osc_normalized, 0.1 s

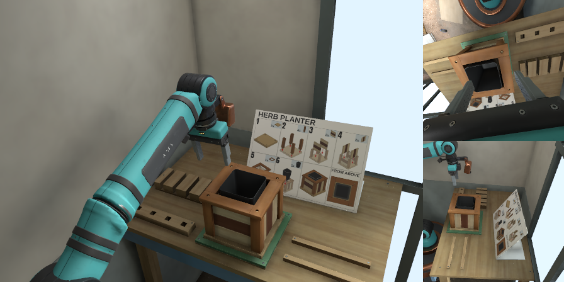R 356 68 332, 13 -3 -99, -28 96 -7, 80. Camera -233 -598 958, 56 63 -54, 71 -70 -8

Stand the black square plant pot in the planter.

done
